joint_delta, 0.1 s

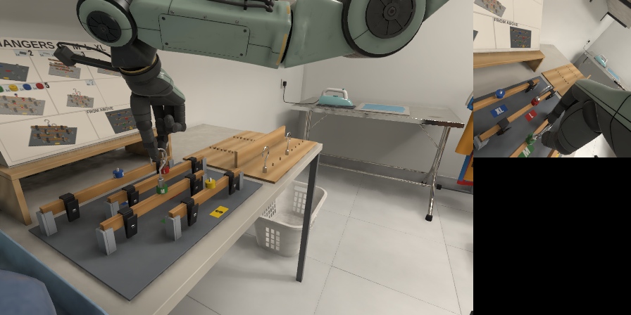R joints -38 41 55 -37 -102 96, 658 293 172, 0 1 -100, 44 -90 0, 8, tips 18 37 149, 21 75 150, 8 53 89, -13 48 80. Torso joints 744. Base. Camera 219 607 346, 56 -75 -36, -80 -60 2

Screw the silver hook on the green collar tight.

R500500501500499500492t507505499i499497500m500500499r500500500
